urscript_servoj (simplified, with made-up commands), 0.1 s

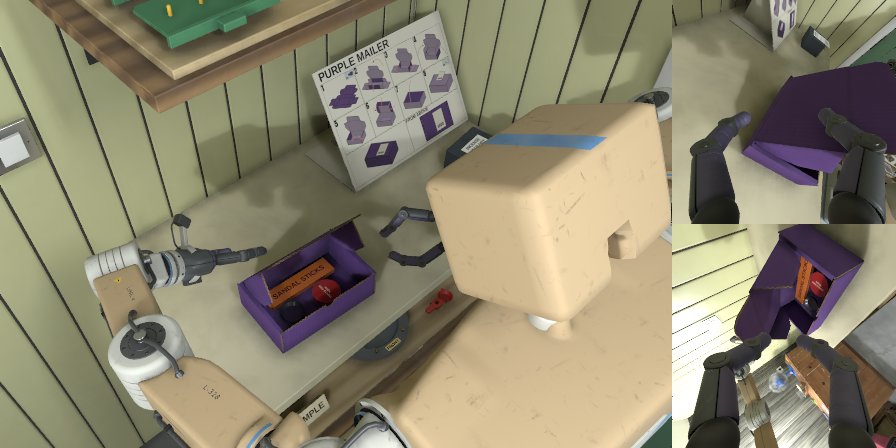R joints 88 61 -121 140 4 -35 -76, 383 -127 196, 60 65 -47, -62 0 -79, 29, tips 0 -23 146, 0 22 147. L joints 79 18 -87 34 -50 50 160, 559 93 164, 10 -88 -47, -78 -36 51, 80, tips 0 49 146, 0 -47 147. Torso joints 554. Base. Camera -140 397 1053, 54 -41 -74, -60 -80 0
right: servoj([1.5436, 1.0653, -2.1103, 2.4461, 0.0674, -0.6051, -1.3334])
right: rq_move(197)
right: set_thumb([0.000, -0.023, 0.146])
right: set_index([0.000, 0.022, 0.147])
left: servoj([1.3799, 0.3122, -1.5121, 0.5899, -0.8759, 0.8787, 2.7957])
left: rq_move(94)
left: set_thumb([0.000, 0.049, 0.146])
left: set_index([0.000, -0.047, 0.147])
set_torso([0.554])
set_base([0.000, 0.000, 0.0000])

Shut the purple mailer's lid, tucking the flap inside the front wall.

right: servoj([1.5067, 0.9941, -2.0898, 2.4558, 0.1193, -0.6912, -1.3736])
right: rq_move(196)
right: set_thumb([0.000, -0.024, 0.146])
left: servoj([1.3577, 0.2186, -1.4487, 0.5322, -0.8888, 0.8015, 2.8002])
left: rq_move(93)
left: set_index([0.000, -0.048, 0.147])
